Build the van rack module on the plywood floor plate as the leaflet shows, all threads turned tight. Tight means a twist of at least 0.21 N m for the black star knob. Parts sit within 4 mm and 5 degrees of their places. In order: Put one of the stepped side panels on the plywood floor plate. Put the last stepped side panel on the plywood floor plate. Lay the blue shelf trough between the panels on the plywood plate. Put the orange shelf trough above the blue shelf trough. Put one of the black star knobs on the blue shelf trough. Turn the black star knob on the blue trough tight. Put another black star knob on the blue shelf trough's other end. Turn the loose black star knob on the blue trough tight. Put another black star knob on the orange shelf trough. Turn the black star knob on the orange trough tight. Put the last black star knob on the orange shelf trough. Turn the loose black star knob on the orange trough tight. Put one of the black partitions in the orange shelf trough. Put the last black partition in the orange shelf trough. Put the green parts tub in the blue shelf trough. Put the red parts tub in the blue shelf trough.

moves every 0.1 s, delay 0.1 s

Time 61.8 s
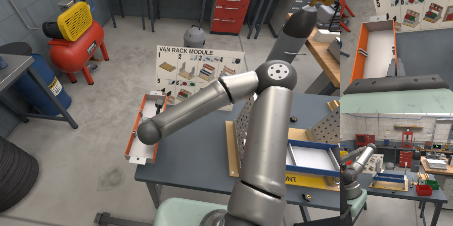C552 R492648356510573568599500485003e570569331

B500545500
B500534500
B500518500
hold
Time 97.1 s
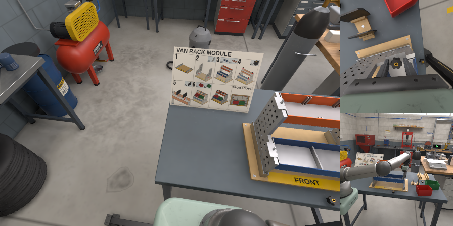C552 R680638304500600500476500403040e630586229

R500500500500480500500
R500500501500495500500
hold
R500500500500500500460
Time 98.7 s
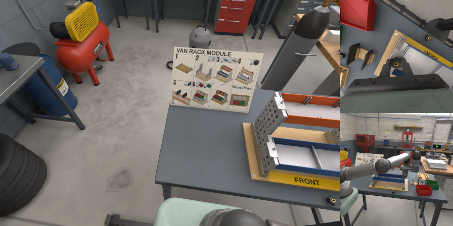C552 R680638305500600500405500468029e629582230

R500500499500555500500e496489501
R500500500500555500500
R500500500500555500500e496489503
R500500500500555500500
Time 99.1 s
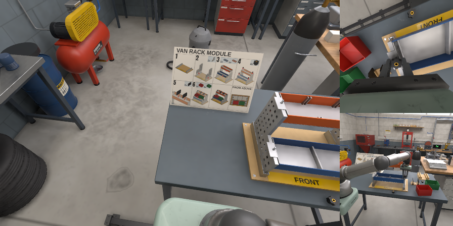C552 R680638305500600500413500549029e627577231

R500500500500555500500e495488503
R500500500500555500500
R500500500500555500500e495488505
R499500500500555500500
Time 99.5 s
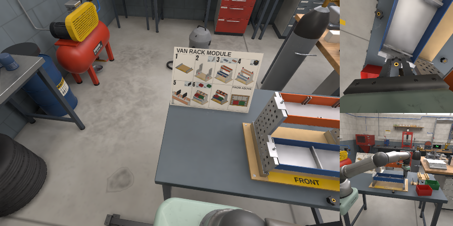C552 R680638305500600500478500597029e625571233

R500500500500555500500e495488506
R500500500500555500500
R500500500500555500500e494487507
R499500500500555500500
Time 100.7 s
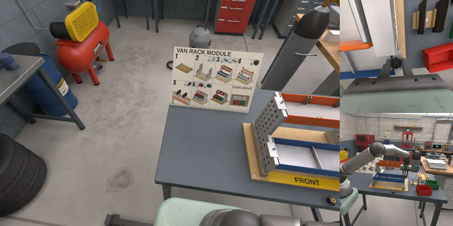C552 R680638305500600500599500484029e618557242

hold
R500500500500500500500
hold
R500500500500496500500
R500500500500477500500e504506494
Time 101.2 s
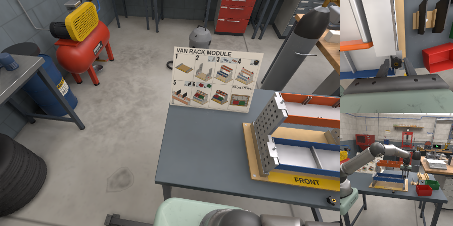C552 R680638305500600500599500485040e618557242

R500500500500456500500
R500501499500447500500e507513489
R500501500500445500500
R500500500500445500500e507514490
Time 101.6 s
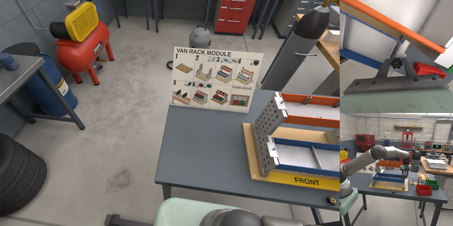C552 R680638304500600500588500548040e620561239

R500499500500445500500
R500500500500445500500e507514492
R500500500500445500500
R500501500500446500500e506514494
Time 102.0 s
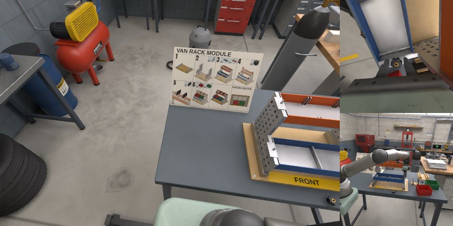C552 R680638305500600500523500597040e623567235

R500500500500446500500
R500500500500445500500e506514495
R500500500500445500500
R500501500500445500500e505514496
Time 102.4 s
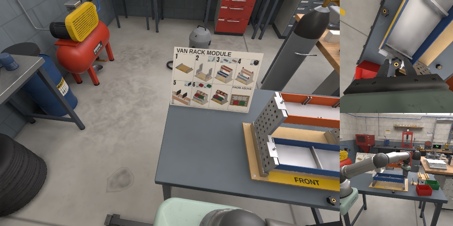C552 R680638305500600500444500583040e626573232

R500500500500445500500
R500500500500445500500e505513497
R500500500500445499500
R500501500500445500500e504512498
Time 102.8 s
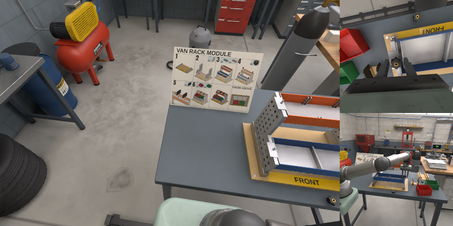C552 R680638305500600501401500514040e628578230

R500500500499445500500
R500500501500445500500e504511500
R499500500500445500500
R500500500500445500500e503511498
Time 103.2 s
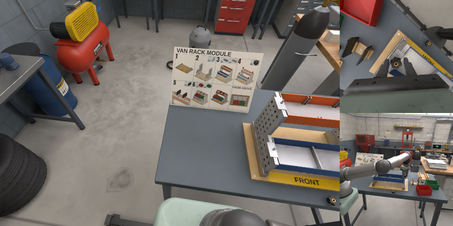C552 R680638305499600500424500435040e629583230

R500500500500445500500
R501501500500445500500e502510499
R500500500500449500500
R500500500500469500500
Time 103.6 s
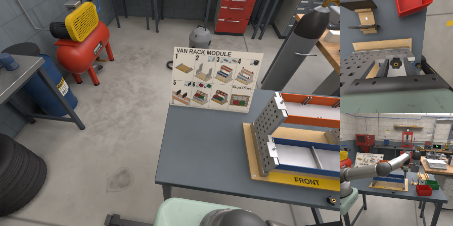C552 R680638304500600500496500400040e630587229

R500500500500489500500
R500500500
R500500501500500500460
hold
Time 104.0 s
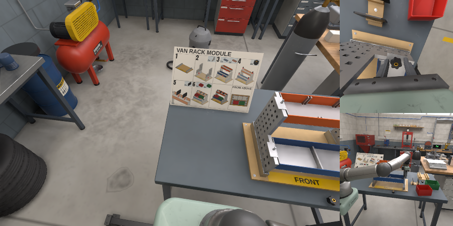C552 R680638304500600500515500401040e630588229

R500500500
hold
R500500500500504500500
R500500500500522500500e500500499
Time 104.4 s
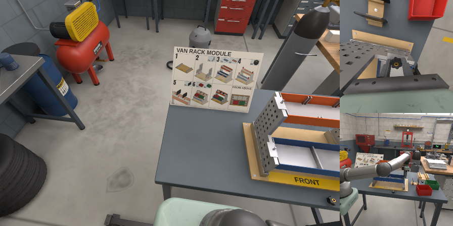C552 R680638305500600500514500401029e630587230

R500500500500541500500
R500500500500549500500e497494498
R500500500500550500500
R500500499500550500500e498492501
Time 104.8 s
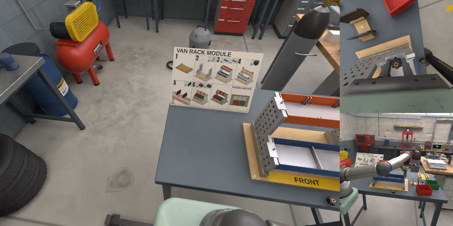C552 R680638305500600500455500410029e630586230

R500500499500551499500
R500500499500551500500e497492500
R500500499500550500500
R500500499500550500500e497491501
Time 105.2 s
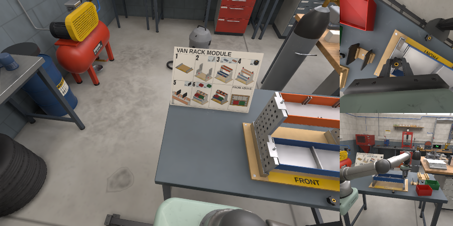C552 R680638305500600500406500467029e629582230

R500500499500551500500
R500500499500551500500e497490502
R500500500500550500500
R500500500500550500500e497490503
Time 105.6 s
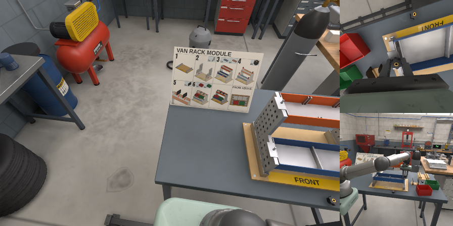C552 R680638305500600500409500542029e627578231

R500500500500551500500
R500500499500551500500e496489504
R500500500500550500500
R500500500500550500500e496489505
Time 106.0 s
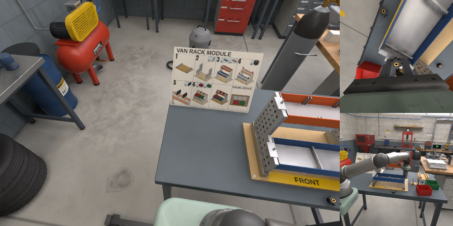C552 R680638305500600501464500593029e626573232

R499500500500551500500
R499500500500551500500e495488506
R500500500500550500500
R500500500500550501500e495489507
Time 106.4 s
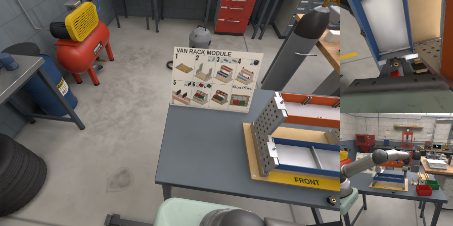C552 R680638305501600500539500592029e623567234

R500500500500551500500
R499500500500549500500e495489507
R499500500500546500500
R500500500500542500500e495491507
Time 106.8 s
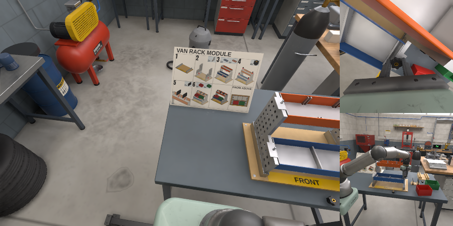C552 R680638305500600500591500542030e621562238

R500500500500539500500
R500500499500534500500
R500500499500529500500e497495504
R500500499500518500500
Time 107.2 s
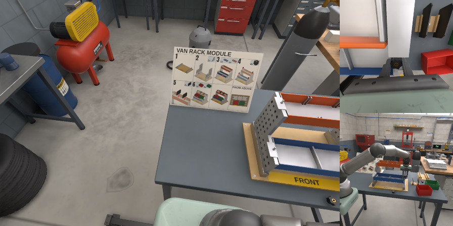C552 R680638305500600500600500490029e619558241

R500500499500508500500
hold
hold
R500500500500502500511
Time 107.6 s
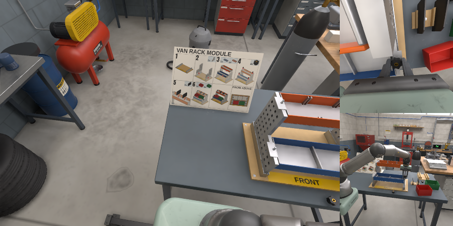C552 R680638305500600500598500481029e619558241

hold
hold
hold
R500500500500489500500
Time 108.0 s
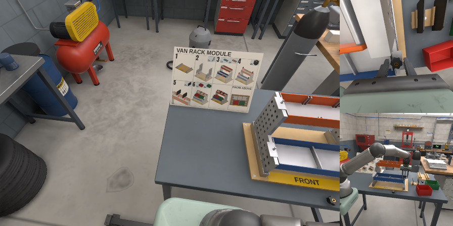C552 R680638305500600500598500479040e619558241

R500500500500468500500e504507494
R500500500500454500500
R500500500500450500500e507512490
R499500500500450500500
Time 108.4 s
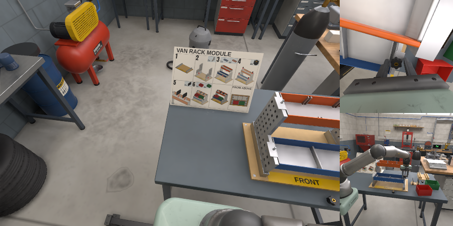C552 R680638305500600500596500530040e620560239

R500501500500450500500e507513492
R500500500500450500500
R500500500500450500500e506513493
R500500500500449500500
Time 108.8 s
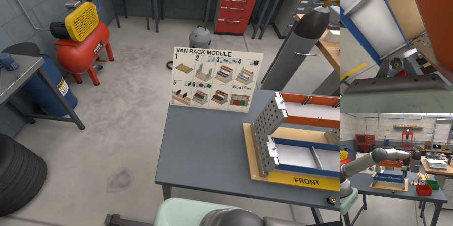C552 R680638305500600500548500587040e622565236

R500500500500449500500e506514494
R500500500500450500500
R500500500500450500500e506513496
R500500500500449500500
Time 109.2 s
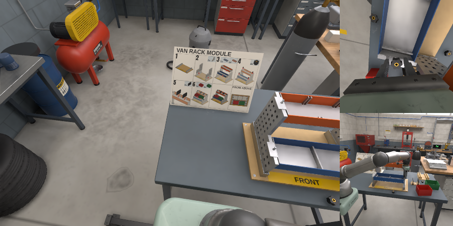C552 R680638304500600500474500596040e625571233

R500501500500449500500e505512496
R500496500500461500500
R500489500499482500500
R497483498500494499506
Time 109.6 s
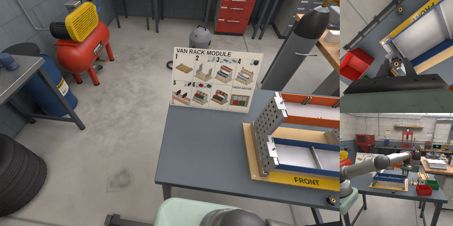C552 R680637304500600500421499562040e627576231

R492480494500496500500e494491492
R484485486500493500500e492493482
R475497479500488500500
R468508472500485500500
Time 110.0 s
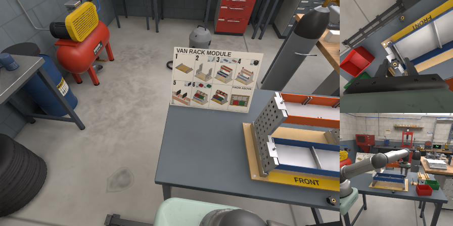C552 R674630300500600500416500554046e624572227

R465516470500483500500e484501459
R465524471500483501500e486508461
R468532473500484501500e488512466
R474537478500487500500e491515472
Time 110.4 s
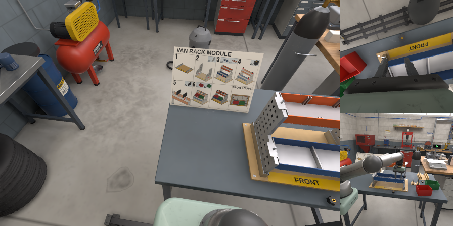C552 R660638288500600500405500531046e617572210

R478541482500489500500e495517478
R484537487500492501500e498516485
R490529491500495501500e500513491
R495518495e500509495
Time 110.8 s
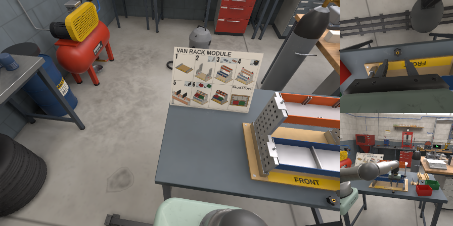C552 R651655281500600500401500516046e614579200

R497508498500499500500
hold
hold
R501500500
hold
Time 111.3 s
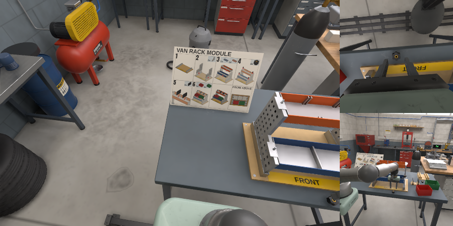C552 R650658280500600500401500515046e614581198

hold
hold
R500508501
R500517501
R500522500
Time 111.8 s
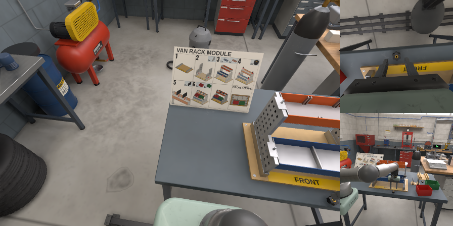C552 R650659280500600500401500515046e615581199

R500523500e506513501
R500519500e505513500
R500514500
hold
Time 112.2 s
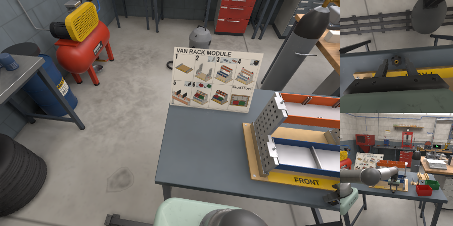C552 R650669280500600500401500515046e617587199

R500502500
R500500500500500500460
R500500500500500500460
R500500500500500500470
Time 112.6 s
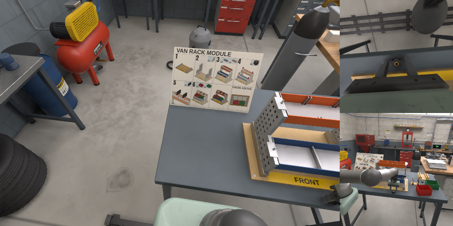C552 R650671280500600500401500515030e617588199

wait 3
R500493500
R500485500
R498474501500498500500e495487500
R496464503500495500500e493484499
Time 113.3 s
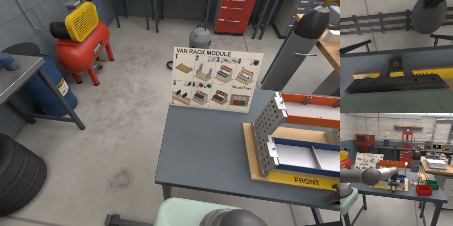C552 R650668280500600500401500515030e616585199

R492455505500490500500e492480501
R488451508500486500500e492479502
R485452510499483500500e493480504
R484456511499482500500e495484505
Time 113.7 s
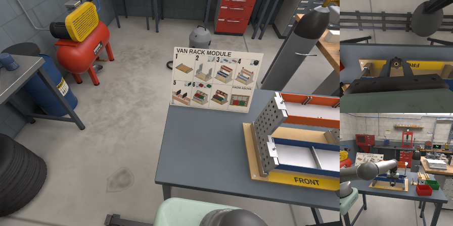C552 R647649282500600501400500501030e613577199

R484465511500481501500
R484474511500481501500
R484485511500481500500
R484492511500481500500
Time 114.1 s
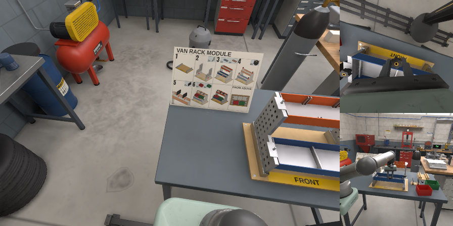C552 R640633287500600500404500472030e611571201

R484495511500481500500e506505505
R484497511500481500500
R484498511500481500500
R484498511500481501500
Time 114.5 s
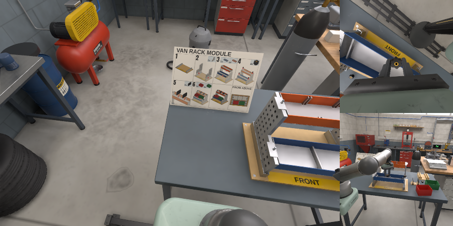C552 R632630292500600500416500446030e613572204

R484498511500481501500
R484498511500481500500
R484498511500481500500e508506509
R484498511500481500500e509507509
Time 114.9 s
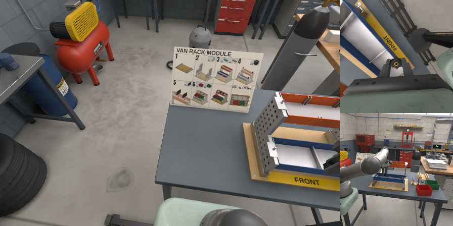C552 R625629297500600500436500424030e616573207

R484498511500481500500e509506511
R483499511500481500500
R484499511500481501500
R484498511500481501500
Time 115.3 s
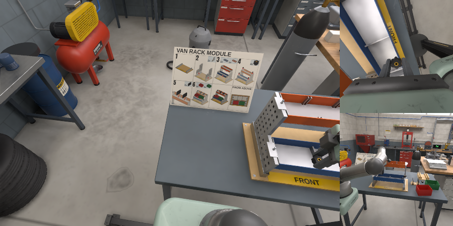C552 R618629302500600500461500408030e620576212

R484498511500481500500
R484498511501481500500
R484498511501481500500
R484498511500482500500e508505517
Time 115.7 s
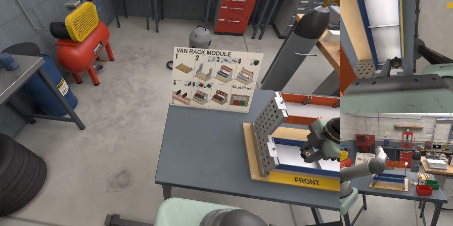C552 R611628307500600500489500401030e623577217

R483498511500481500500
R484498511500481500500
R484498511500481500500
R484498511500481500500
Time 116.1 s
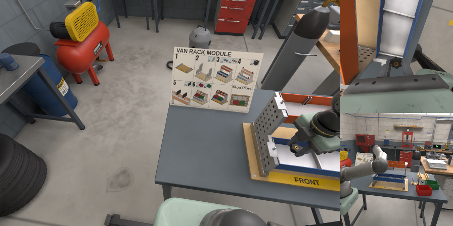C552 R604627312500600500518500402030e626579225

R485500510500483500500
R487503509500485500500
R491505506500489500500e505508512
R495506503500494500500
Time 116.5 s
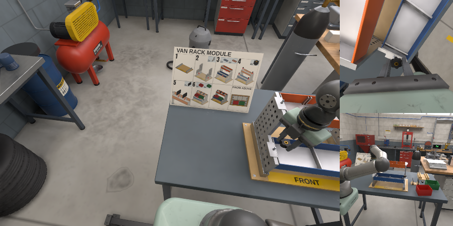C552 R597627316500600500543500410030e629580232

R498504501
R499502501500499501500
hold
R500500500500500500500
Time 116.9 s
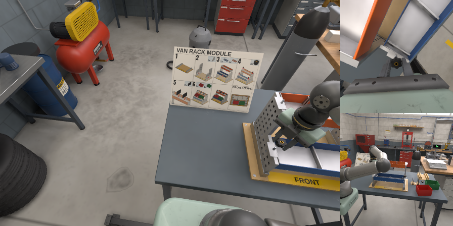C552 R596628317500600500549500413030e630582234

hold
hold
hold
R500503500
R500505500
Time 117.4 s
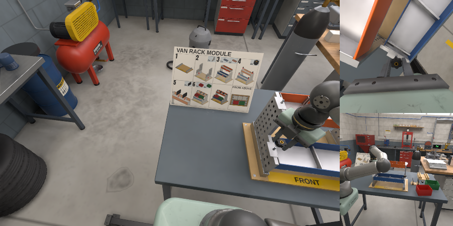C552 R596628317500600500549500413030e630582234

R500509500
R500512500
R500513500
R500512500
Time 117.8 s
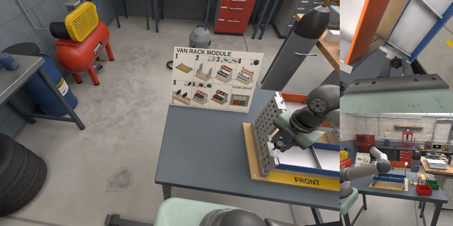C552 R596632317500600500549500413030e630583234

R501510500
R500506500
R500503500
hold
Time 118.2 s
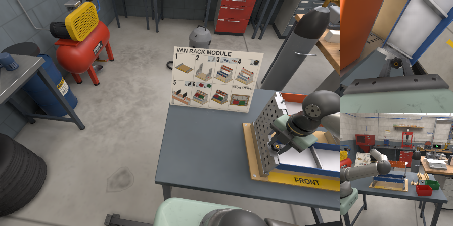C552 R596636317500600500549500413030e631585234

hold
R500502500500523500500e497491498
R500502500500546500500
R500502500500555499500e490475495
R500502500500556500500
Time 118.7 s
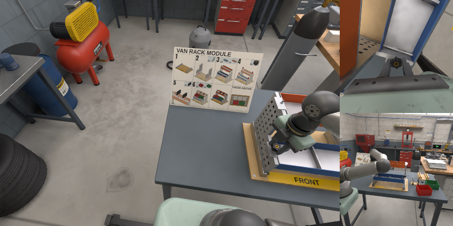C552 R596637317500600500517500401030e629580233

R500502500500555500500
R500502500500555500500e485471497
R500502500500556500500
R500502500500556500500e483471500
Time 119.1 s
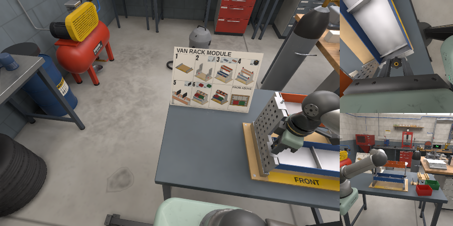C552 R596636317500600500439500421030e623568231

R500502500500556500500
R500502500500556500500e479470502
R500502500500556500500
R500502500500555500500e475470505
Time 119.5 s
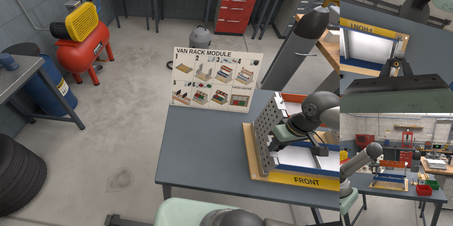C552 R596637317500600500400500493030e615555232

R500502500500555500500
R500502500500556500500e472470509
R500502500500556500500
R500502500500556500500e468472513
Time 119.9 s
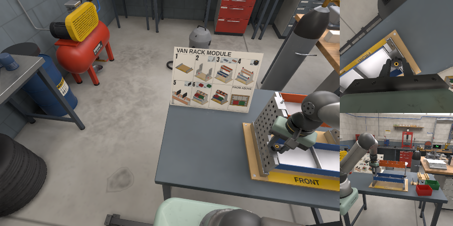C552 R596637317500600500428500569030e603542235

R500502500500556500500
R500502500500556500500
R500502500500556500500e465479518
R500502500500555500500
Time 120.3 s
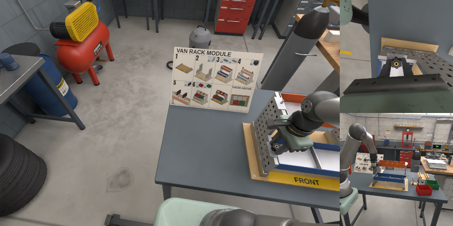C552 R596637317500600500503500600030e588530241

R500502500500555500500e468484519
R500502500500556500500
R500502500500556500500e472489518
R500502500500552500500
